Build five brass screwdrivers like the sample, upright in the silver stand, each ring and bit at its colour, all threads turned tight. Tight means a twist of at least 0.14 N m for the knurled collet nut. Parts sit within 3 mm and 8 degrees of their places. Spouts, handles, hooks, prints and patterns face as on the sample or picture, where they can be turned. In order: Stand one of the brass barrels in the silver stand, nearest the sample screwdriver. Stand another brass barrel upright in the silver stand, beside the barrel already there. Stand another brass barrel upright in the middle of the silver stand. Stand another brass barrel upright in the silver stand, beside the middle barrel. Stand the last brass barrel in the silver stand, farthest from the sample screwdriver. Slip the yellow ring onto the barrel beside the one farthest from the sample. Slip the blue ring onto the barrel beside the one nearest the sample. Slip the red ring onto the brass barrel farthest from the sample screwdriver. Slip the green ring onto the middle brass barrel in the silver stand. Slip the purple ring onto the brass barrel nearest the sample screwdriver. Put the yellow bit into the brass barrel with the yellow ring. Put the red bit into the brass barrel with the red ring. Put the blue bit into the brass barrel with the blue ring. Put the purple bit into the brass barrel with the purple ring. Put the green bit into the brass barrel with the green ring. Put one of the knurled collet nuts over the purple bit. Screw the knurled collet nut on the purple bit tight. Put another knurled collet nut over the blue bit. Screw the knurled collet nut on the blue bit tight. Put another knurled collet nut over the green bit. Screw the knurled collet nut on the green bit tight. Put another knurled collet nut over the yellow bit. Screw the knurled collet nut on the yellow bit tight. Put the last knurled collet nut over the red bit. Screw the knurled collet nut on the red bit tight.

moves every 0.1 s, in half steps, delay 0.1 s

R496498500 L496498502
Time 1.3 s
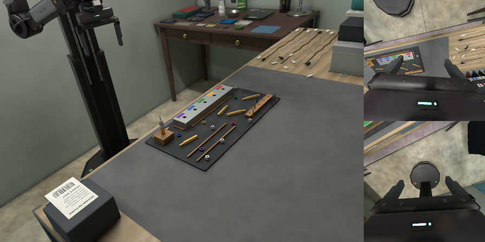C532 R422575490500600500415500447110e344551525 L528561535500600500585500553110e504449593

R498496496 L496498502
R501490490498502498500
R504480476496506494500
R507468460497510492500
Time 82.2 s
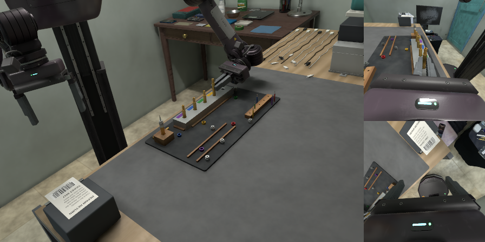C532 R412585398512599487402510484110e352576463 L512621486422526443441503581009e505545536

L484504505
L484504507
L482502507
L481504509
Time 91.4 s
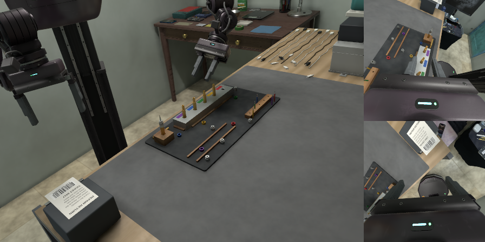C532 R412585398512599487402509484110e352576463 L499602469452563439414480547046e514488543

L454492465526474502500
L454494465526474500500
L452498465526474500500
L454502467526474502500
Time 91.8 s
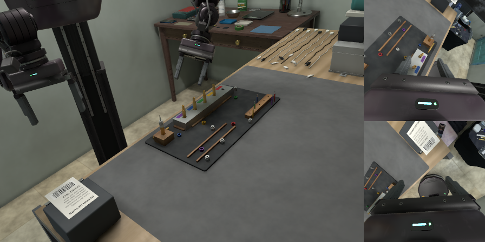C532 R412585398512599487402510484110e352576463 L489601461463574444407472524076e513486544

L454506467526474502500
L456508469526474502500
L458512471526474502500
L462514474526474500500
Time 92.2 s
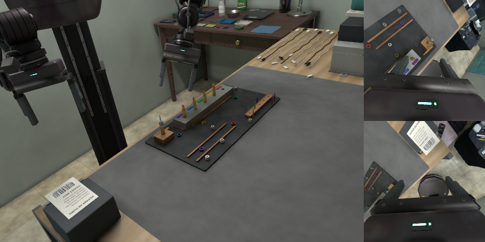C532 R412585398512599487402510484110e352576463 L479602453472584454405468499083e516494540

L461518476524472500500
L463522478524472500500
L467526480524472498500
L469528480524472498500
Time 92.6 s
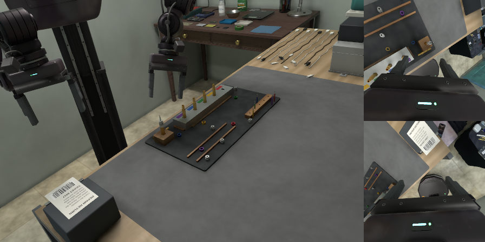C532 R412585398512599487402510484110e352576463 L471607448481592466408471474083e520511530

L471532486524472498500
L475536488524470496500e485568421
L481540491522470493500e481558423
L484544493522472493500
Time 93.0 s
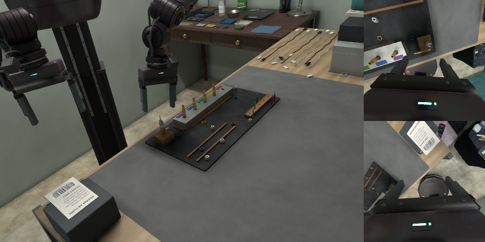C532 R412585398512599487402510484110e352576463 L465614444489597480416480449083e518528514

L486546497520472493500
L490548501521472491500
L494540502517478491500e477524448
L496526502510484495500e486506461
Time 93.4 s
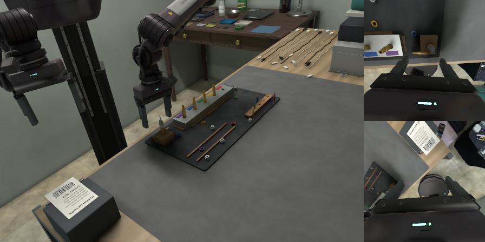C532 R412585398512599487402510484110e352576463 L463625442497600495429494430083e512539500

L498514502
L498504502502498498500
hold
L498498502
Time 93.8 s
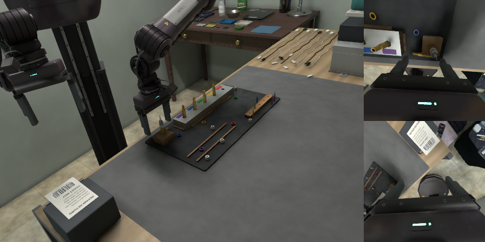C532 R412585398512599487402510484110e352576463 L463629442500600500434500425083e510540495

hold
hold
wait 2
L498502500
L498508500
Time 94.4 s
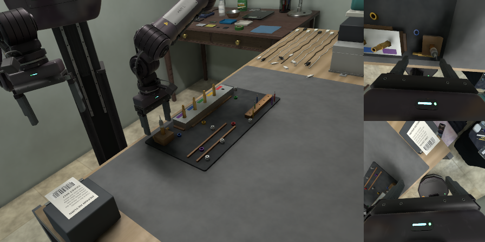C532 R412585398512599487402510484110e352576463 L463629442500600500434500425083e510540495

L498514500
L498518500
L498520502
L496518502
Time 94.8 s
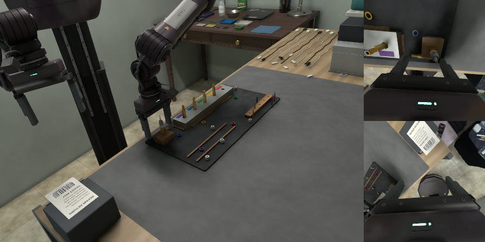C532 R412585398512599487402510484110e352576463 L463632442500600500434500425083e509541495

L496512502
L498508500
hold
L498500502
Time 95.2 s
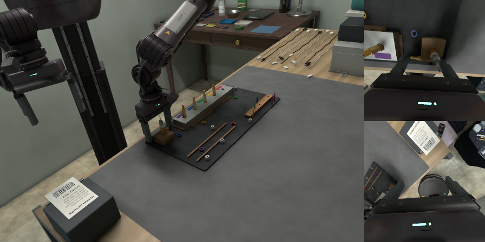C532 R412585398512599487402510484110e352576463 L463635442500600500434500425083e509542495

L498498502500500500474
L498498502
hold
hold
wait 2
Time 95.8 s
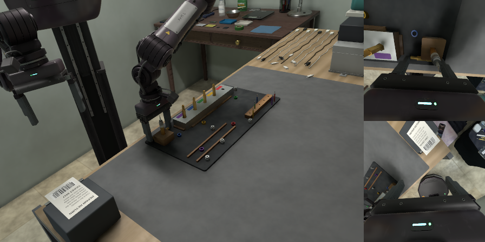C532 R412585398512599487402510484110e352576463 L463635442500600500434500425070e509542495

hold
hold
L496488504
L494474506
L498450504e512478495
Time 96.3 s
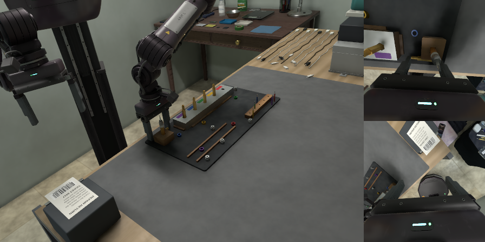C532 R412585398512599487402510484110e352576463 L463634442500600500434500425068e509542495

L504430504e521456487
L518416507500502500500e531434492
L533416514e534424506
L557434524e534422530
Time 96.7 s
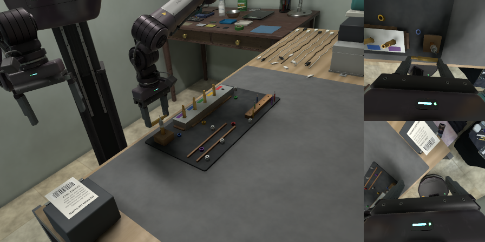C532 R412585398512599487402510484110e352576463 L464620443500600499433500425068e513533495

L576460531e529436554
L586490534
L592514534
L594530532
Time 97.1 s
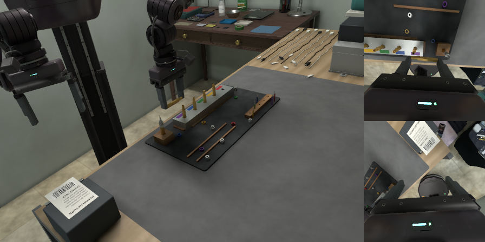C532 R412585398512599487402510484110e352576463 L480611449500600500433500426068e520519506

L592540532
L588548532
L586554532
L578556529
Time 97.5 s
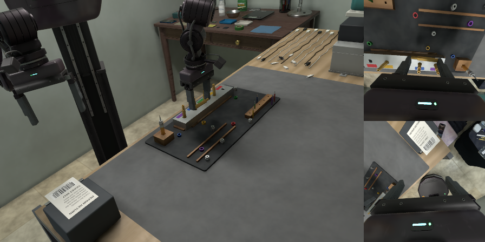C532 R412585398512599487402510484110e352576463 L501620456500600500433500426068e521516518

L568554526
L547544519500502498500
L525530512
L510518507
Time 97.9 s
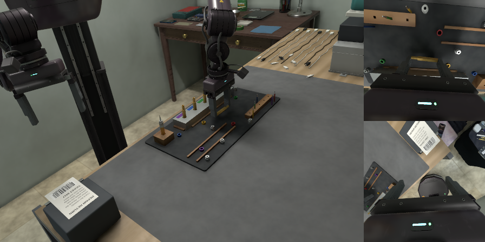C532 R412585398512599487402510484110e352576463 L516632461500600500433500426068e521517520

L502508502
hold
hold
L498498502500500500515
hold
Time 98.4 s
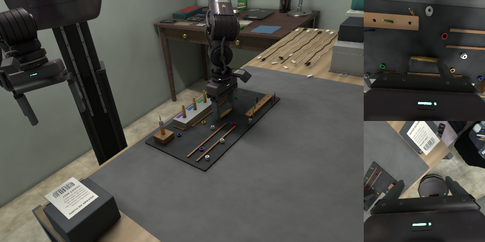C532 R412585398512599487402510484110e352576463 L518635462500600500433500426068e520518519

hold
hold
hold
hold
hold
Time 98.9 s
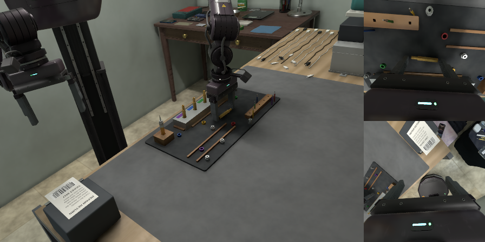C532 R412585398512599487402510484110e352576463 L518635462500600500433500426083e520518519

L496490502
L496480502498496502500
L498476500496490504500
L498476500494482506500
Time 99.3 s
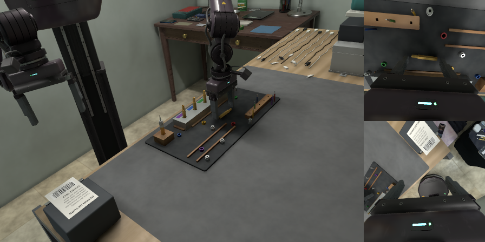C532 R412585398512599487402510484110e352576463 L518633462499600499434499425083e520517520

L498482500494474508500
L496488500491468511500
L496492500491466513500
L498494500491466513460
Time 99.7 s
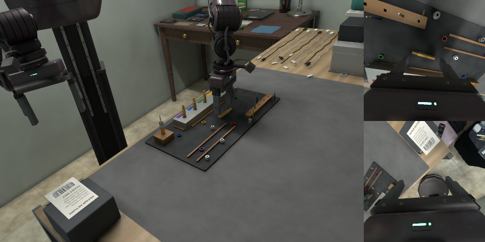C532 R412585398512599487402510484110e352576463 L518630462493599493452490413083e520514525

L500494500491468513460
L500494500493468514460
L500494502495468516500
L500494500495468516460
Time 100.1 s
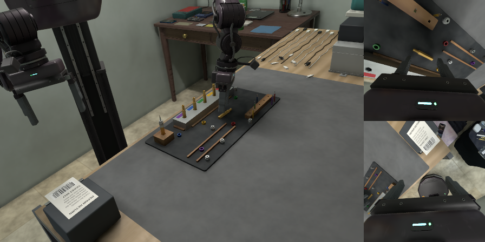C532 R412585398512599487402510484110e352576463 L518629461485598484477481405061e520511528

L502494502495468516470
L502494502495468518500
L500496502495468518500
L500496502497468518500
